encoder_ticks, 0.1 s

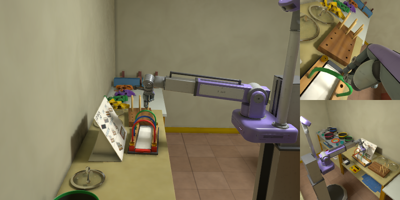R joints 8 95 160 -37 -90 83, 695 -200 1058, 1 0 -100, -4 -100 0, 0, tips 15 42 122, 24 53 121, 6 51 123, -9 31 78, -18 32 70. Torso joints 707. Base. Camera 713 1623 1659, -2 -96 -29, -100 2 2
2139,3125,160,1629,1026,2990,0,15,42,122,24,53,121,6,51,123,-9,31,78,-18,32,70,707,0,0,2048

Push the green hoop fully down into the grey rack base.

2139,3112,159,1629,1036,2998,0,18,64,111,21,43,117,5,40,117,-9,30,74,-17,31,66,707,0,0,2048
